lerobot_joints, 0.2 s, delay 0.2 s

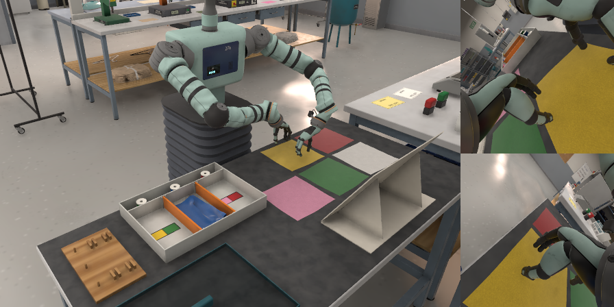R joints 65 9 -87 90 65 -49 25, 284 177 46, 0 2 -100, 2 100 2, 44, tips 13 11 104, 18 67 105, 3 68 106. L joints 40 53 -55 93 114 -65 -44, 417 174 47, 0 -2 -100, 2 100 -2, 43, tips 13 -11 105, 18 -67 106, 3 -68 105. Torso joints 316. Base. Camera 1305 -985 856, -66 56 -50, 65 76 0
{"right_j1.pos": 65.0, "right_j2.pos": 8.8, "right_j3.pos": -87.2, "right_j4.pos": 90.5, "right_j5.pos": 64.7, "right_j6.pos": -49.2, "right_j7.pos": 25.4, "right_grip.pos": 55, "right_thumb_x.pos": 12.6, "right_thumb_y.pos": 10.7, "right_thumb_z.pos": 104.3, "right_index_x.pos": 17.9, "right_index_y.pos": 67.4, "right_index_z.pos": 105.4, "right_middle_x.pos": 3.2, "right_middle_y.pos": 67.8, "right_middle_z.pos": 105.6, "left_j1.pos": 40.1, "left_j2.pos": 53.4, "left_j3.pos": -54.7, "left_j4.pos": 93.4, "left_j5.pos": 113.7, "left_j6.pos": -64.7, "left_j7.pos": -44.2, "left_grip.pos": 54, "left_thumb_x.pos": 12.5, "left_thumb_y.pos": -11.4, "left_thumb_z.pos": 104.8, "left_index_x.pos": 17.8, "left_index_y.pos": -67.3, "left_index_z.pos": 105.5, "left_middle_x.pos": 3.1, "left_middle_y.pos": -67.6, "left_middle_z.pos": 105.0, "t1.pos": 315.7, "forward.pos": 0.0, "left.pos": 0.0, "turn_left.pos": 0.0}

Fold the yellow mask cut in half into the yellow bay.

{"right_j1.pos": 62.5, "right_j2.pos": 6.9, "right_j3.pos": -88.1, "right_j4.pos": 86.6, "right_j5.pos": 62.1, "right_j6.pos": -47.4, "right_j7.pos": 24.8, "right_grip.pos": 55, "right_thumb_x.pos": 12.6, "right_thumb_y.pos": 10.5, "right_thumb_z.pos": 104.3, "right_index_x.pos": 17.9, "right_index_y.pos": 67.6, "right_index_z.pos": 105.4, "right_middle_x.pos": 3.2, "right_middle_y.pos": 67.9, "right_middle_z.pos": 105.5, "left_j1.pos": 39.0, "left_j2.pos": 50.9, "left_j3.pos": -55.0, "left_j4.pos": 89.5, "left_j5.pos": 113.4, "left_j6.pos": -64.9, "left_j7.pos": -48.4, "left_grip.pos": 54, "left_thumb_x.pos": 12.6, "left_thumb_y.pos": -11.1, "left_thumb_z.pos": 104.8, "left_index_x.pos": 17.7, "left_index_y.pos": -67.5, "left_index_z.pos": 105.5, "left_middle_x.pos": 3.2, "left_middle_y.pos": -67.6, "left_middle_z.pos": 105.0, "t1.pos": 315.7, "forward.pos": 0.0, "left.pos": 0.0, "turn_left.pos": 0.0}
